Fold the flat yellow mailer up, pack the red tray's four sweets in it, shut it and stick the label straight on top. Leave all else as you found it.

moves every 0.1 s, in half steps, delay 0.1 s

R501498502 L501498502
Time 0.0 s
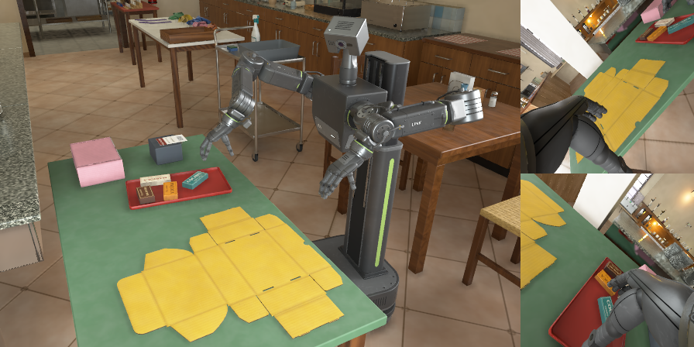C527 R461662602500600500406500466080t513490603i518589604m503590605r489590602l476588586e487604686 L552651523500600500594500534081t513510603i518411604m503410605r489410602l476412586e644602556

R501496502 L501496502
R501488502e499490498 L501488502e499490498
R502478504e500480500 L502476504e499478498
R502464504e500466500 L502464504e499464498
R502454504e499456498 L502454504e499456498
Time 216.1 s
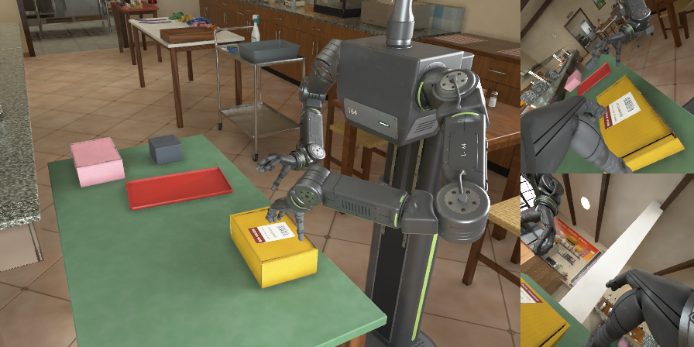C527 R503657550433553448458415468080t512490603i520586605m506590606r492534555l482533550e546617646 L517658487499600502554503416081t513510603i517411604m503411605r489410602l477415587e593610428

L539558593485502490500
L527570583486502491500
L513562554
L507548526e488520520
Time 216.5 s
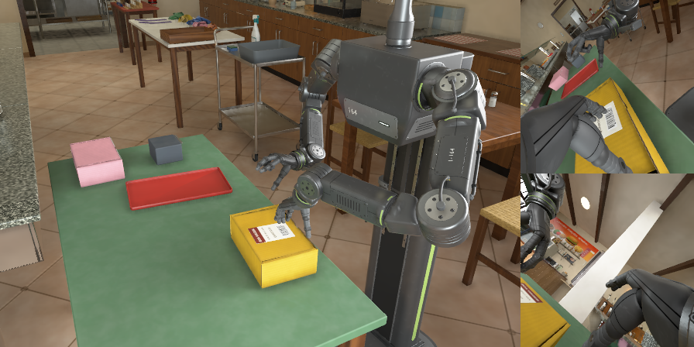C527 R503657550433553448458415468080t512490603i520586605m506590606r492534555l482533550e546617646 L523668501504600494553492416081t513510603i517411604m503411605r489410602l477414587e588617434

L505532509l500498499
L503524501
Ll500498499
L502502499
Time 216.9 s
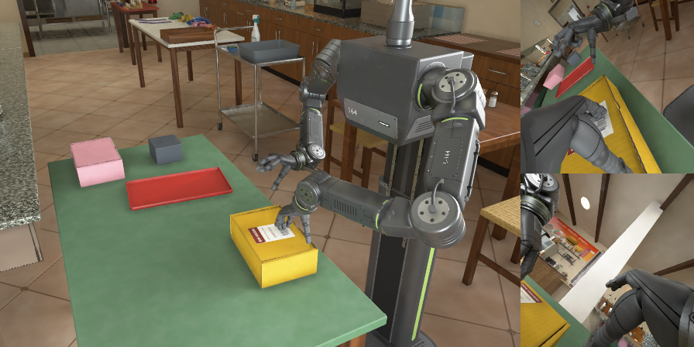C527 R503656550433553448458415468080t512490603i520586605m506590606r492534555l482533550e546617646 L523673503504600493553492416081t513510603i517411604m503411605r489410602l476413586e587620436

L502482499
L503458494
L510434476503500501500
L520424453507500505500
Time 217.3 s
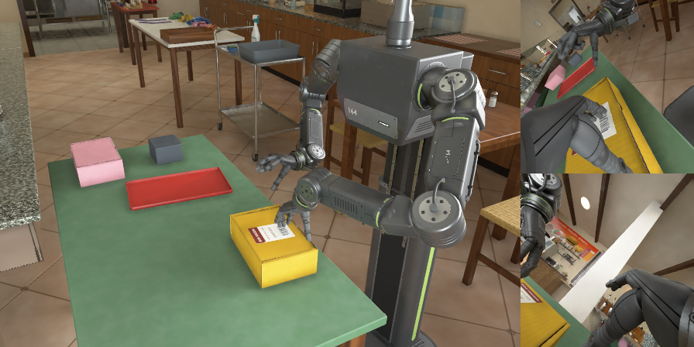C527 R503657550433553448458415468080t512490603i520586605m506590606r492534555l482533550e546617646 L523670502504600493553492416081t513510603i517411604m503410605r489410602l476412586e587619436

L526432427510500506500
L530446409511500508500e577446449
L531458397511500508500e583442453
L529466398510500506500
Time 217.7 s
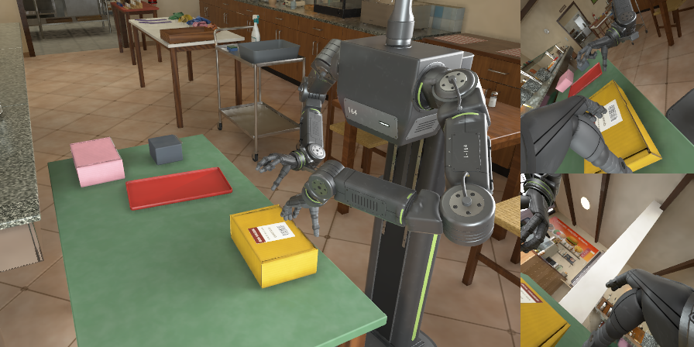C527 R503656550433553448458415468080t512490603i520586605m506590606r492534555l482533550e546617646 L527658490500600499553499416081t513511603i517411604m503410605r489410602l476412586e596611428

L524472414509500504500
L518478436506500503500
L511488462
hold
